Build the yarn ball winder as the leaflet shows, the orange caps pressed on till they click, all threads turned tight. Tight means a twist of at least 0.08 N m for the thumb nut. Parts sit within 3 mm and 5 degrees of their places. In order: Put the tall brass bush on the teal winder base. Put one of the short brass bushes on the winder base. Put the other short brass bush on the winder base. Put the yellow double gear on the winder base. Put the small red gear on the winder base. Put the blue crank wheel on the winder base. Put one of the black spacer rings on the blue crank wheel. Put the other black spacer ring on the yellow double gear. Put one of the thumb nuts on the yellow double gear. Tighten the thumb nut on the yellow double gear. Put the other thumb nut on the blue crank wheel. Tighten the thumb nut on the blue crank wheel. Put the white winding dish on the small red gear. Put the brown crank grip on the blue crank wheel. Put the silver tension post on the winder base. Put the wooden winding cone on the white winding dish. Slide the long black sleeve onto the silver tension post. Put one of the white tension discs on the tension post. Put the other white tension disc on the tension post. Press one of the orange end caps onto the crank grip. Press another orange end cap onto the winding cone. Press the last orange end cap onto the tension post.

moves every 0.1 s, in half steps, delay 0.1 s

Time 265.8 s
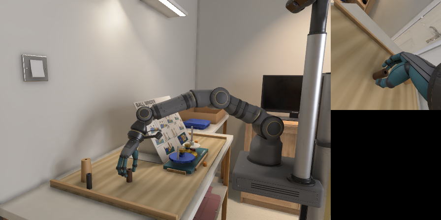C509 R468586436500600500443501418035t512515605i520563605m505563605e555523476

Rt500506500i500496500
Rt500504500i500496500m500495500
Rt500503500i500496500m500495500
Rt500504500i500496500m500495500
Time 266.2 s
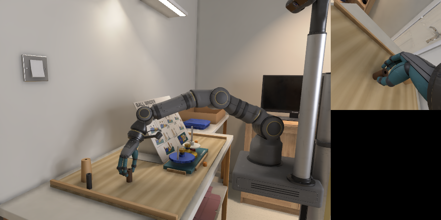C509 R468586436500600501443501418023t513522604i520559605m505557605e555523476

Ri500496500m500495500
Rt500503500i500496500m500495500
Rt500499500i500496500m500497500
Ri500496500m500501500
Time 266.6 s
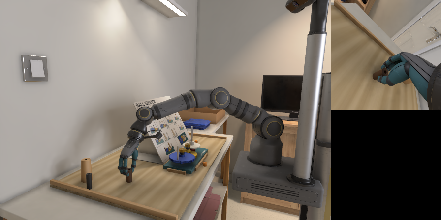C509 R468586436500600501443501418016t513524605i520554605m505552606e555523476

Rt500503499i499500500m500498499
Rt501510497i500499499m500496498
Rt501512497i499498499m500494498
Ri500496499m500495498
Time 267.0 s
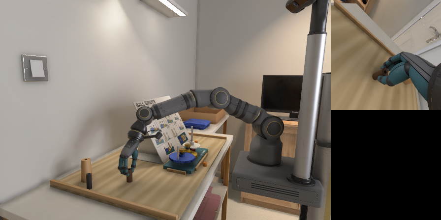C509 R468586436500600501443501418015t513525604i520554605m505551605e555523476

Rt501509498
hold
hold
R501488503
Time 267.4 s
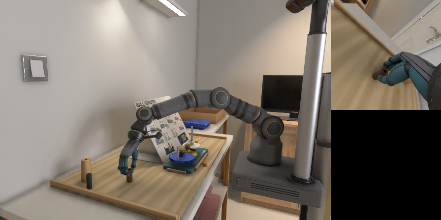C509 R468586436500600501443501418014t513525604i520554605m505551605e555523476

R503476503499498502500t501510498i499495499m500494498
R518458510499488502500
R537446521500476500500i499495498
R564436534500460500500t500511497i499493498m499494498
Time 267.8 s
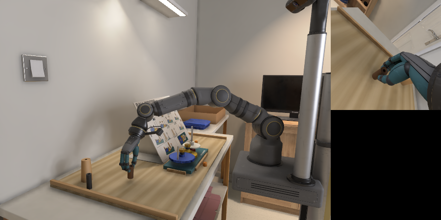C509 R470582437499600500447500415013t513526604i520554605m506550605e556521477

R584434545501448498500t501513496
R597434549501438498500i499493498
R601434553499436497500
R603434551499434497500
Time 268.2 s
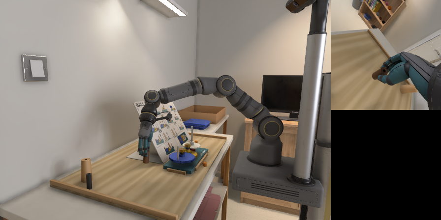C509 R485570445499600501477500403012t513526604i521553605m505549605e563511484

R602434553501434498500
R601434553501434498500
R597436551501436498500
R587452544501444496500
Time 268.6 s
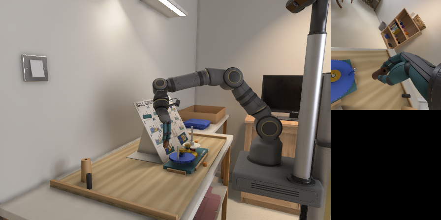C509 R504558454499600500518500402012t513526604i521553605m505549605e572502489

R570472536501454496500
R543496523501472496500
R519514513
hold
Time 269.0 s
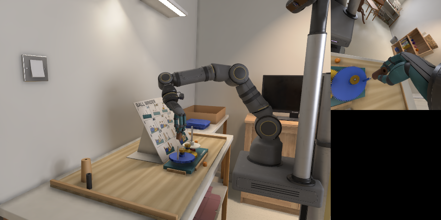C509 R515553460499600500542501409012t513526604i521553605m505549605e578498491

R501508503
hold
hold
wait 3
Rt501513496i498492497
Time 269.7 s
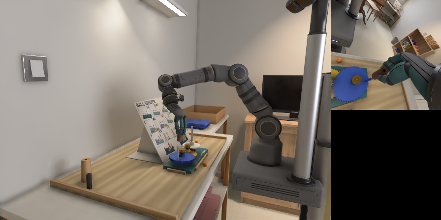C509 R515555460500600501543501410012t513526604i521553605m505549605e578498491

hold
hold
R496500501
R494502500
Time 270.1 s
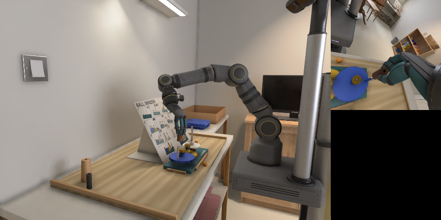C509 R515555460500600501543501410012t513526604i520553605m505549605e578498491

R494510500
R496516501
R499520502
R499518502
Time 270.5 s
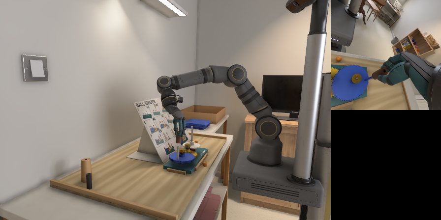C509 R514557460500600501543500410012t513526604i520553605m505549605e577499491

R499514502
R499510502
R500506500
R500504500
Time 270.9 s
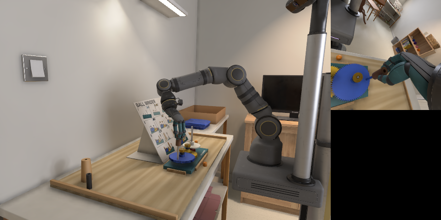C509 R514560460500600501543500410012t513526604i520553605m505549605e576500491

R500504500
R500502500
R500502500
R500504500
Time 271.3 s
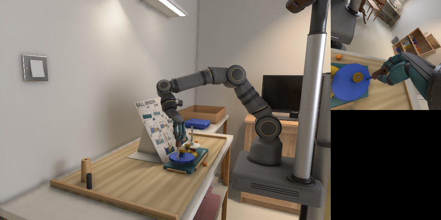C509 R514561459500600501543501410012t513526604i520553605m505549605e576500491

R501506503
R501506504t500513496i499492498
hold
hold
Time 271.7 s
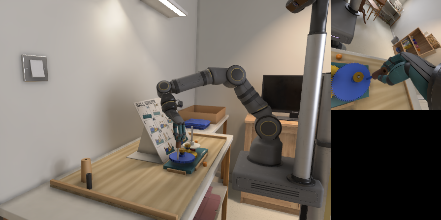C509 R514562460500600501543501410012t512526604i520553605m505549605e576500491

hold
R497508501497500495500
R497518501499500491500
R496530501499500489500
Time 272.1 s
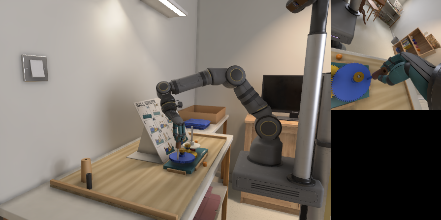C509 R514563460502600500543499410012t512526604i520553605m505549605e575500492

R497538501
R497544501499500496500
R499546502
R501538503
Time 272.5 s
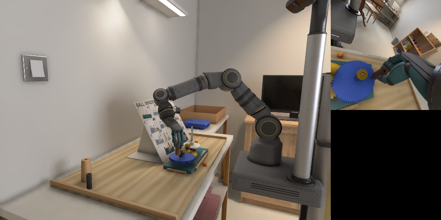C509 R513570460507600500543497410012t512526604i520553605m505549605e571504492

R502526501
R502512501
R504504499
R504500499
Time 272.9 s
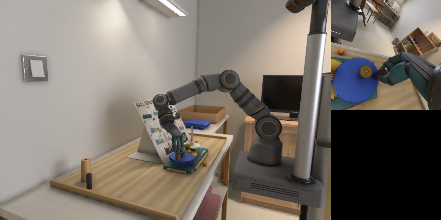C509 R513575460507600500543497410012t512526604i520553605m505549605e570505493

R506498500
R504498499
hold
hold
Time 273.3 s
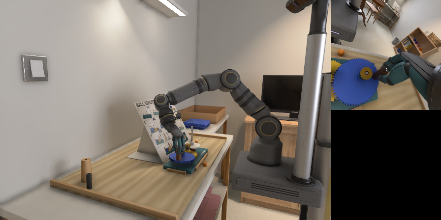C509 R514575459507600500543497410012t512526604i520553605m505549605e571505493

hold
Rt501506498i499496499m500498499
Rt500501500i500499500m500499500
Rt500499500i500501500m500501500
Rt500499500i500502500m500502500
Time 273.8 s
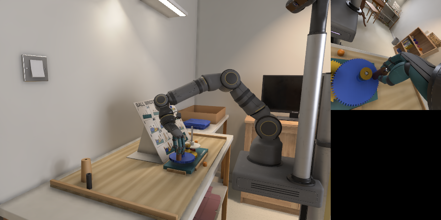C509 R514575459507600500543497410013t512525604i520553605m505550605e571504493

Rt500498500i500503500m500502500
Rt500498500i500503500m500503500
Rt501492500i500508500m500510500
Rt501493500i500506500m500510500
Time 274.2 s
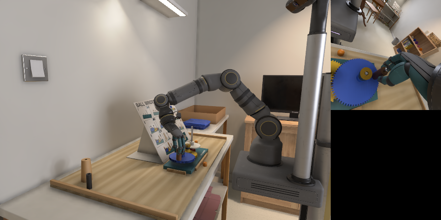C509 R514575459507600500543497410018t511523604i521556605m505552605e571504493

hold
hold
hold
Rm501500500
hold
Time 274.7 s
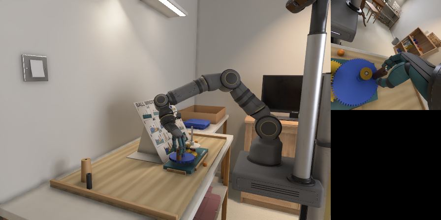C509 R514575459507600500543497410033t512516604i521562605m505562605e571504493

hold
R499494502
R499486502i499500500
R499474502
R502458501
R502454501
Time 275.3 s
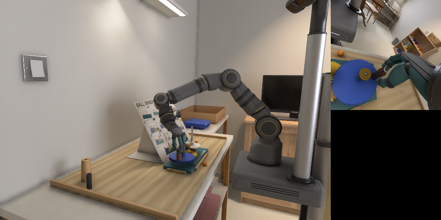C509 R514573459507600500543497410033t512516604i520562605m506562605e571504493

R502460501
R499476502
R499488502
hold
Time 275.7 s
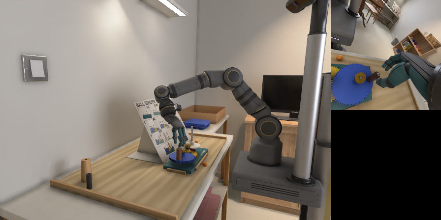C509 R514565459506600500543497410033t512516604i520562605m506562605e573502492

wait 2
Rt500499500i500501500
Rt500494501i499508501m499492496
Rt500484501i496518501m498479481
Rt500477499i494522499m499477468
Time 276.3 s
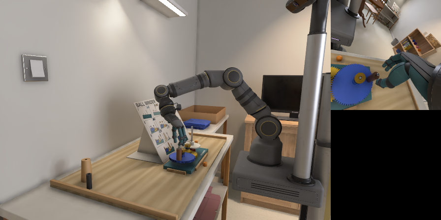C509 R514565459507600500543497410036t512513605i519567606m505557603e573502492

Rt501479498i495518497m502484465
Ri497510497m501495477
Rm500498491
Rm500500495
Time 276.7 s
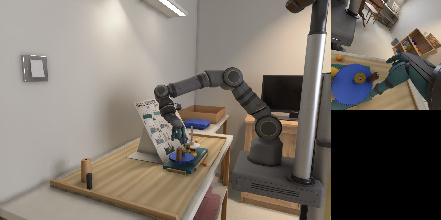C509 R514565459507600500543497410059t513490604i514588604m505537566e573502492

Rt500499500
R499492502t499505501i499490499
R499480502t500509500i499484491
R502460513499500502500t500512496i500484488
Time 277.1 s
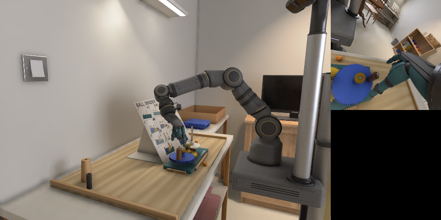C509 R514564459507600500543497410056t513491604i513582604m505537562e573502492

R508442534498502506500t500510494i500489489
R515442568498508512500i501490495
R521464606497512520500t500502493i501490498
R526486631497516527500i501490499
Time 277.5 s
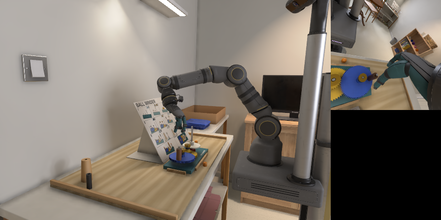C509 R516555467501600499540499409031t512507607i513565592m505537562e577499493

R528498642497516528500t500500488i501495500
R528500642497516528500t500507492i501496500
R528502644497516527500t500510495
R526502644497516527500t501510497i500498500
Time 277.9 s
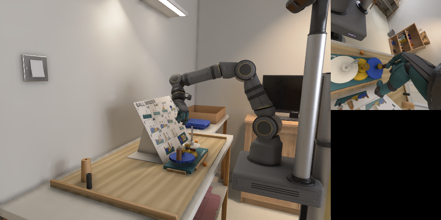C509 R520554493483598497530503405024t513510592i515558592m505537562e590494496

R526502644497516527500t501509499
R528502644497516527500t500501499i500498499
R528502642497516527500t500501499i501495498m500500498
R528504642497516527500t500502500i499500500m500499500e502516543
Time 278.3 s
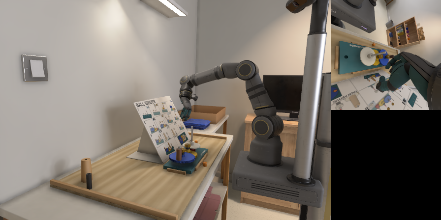C509 R524555520465594497520504402015t514518590i515556591m505537562e595493501

R526504642497516528500i500501501m500500501
R526504642497516528500t501503500m500500501
R526504642497516528500t500502499i500498499
R526504642497516527500t501502500i500501500
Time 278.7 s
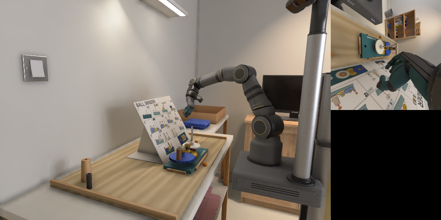C509 R528555546449586499509504400012t514521590i515556592m505537562e595497511

R526504642497516527500t500501500
R525506641497518528500
R525510641496518532500
R517528626499520535500
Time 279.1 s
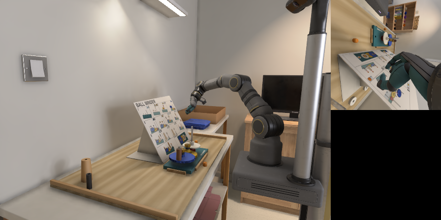C509 R533556573435576503498502400011t514523590i515556591m505537562e596508526

R506552603501522536500
R495574577503524535500e545566549
R488576542502520530500e573552539
R483566513504516525500e589540530
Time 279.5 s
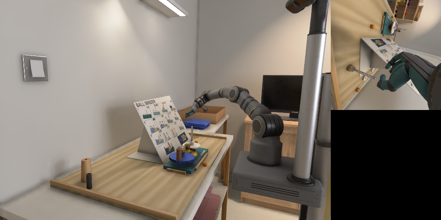C509 R533566591421560512484500401011t514523590i515556591m505537562e600524539

R477554492506512519500e586538520
R479546489506510515500e571540513
R482540490504508512500e551540511
R488526492503506509500e534528507
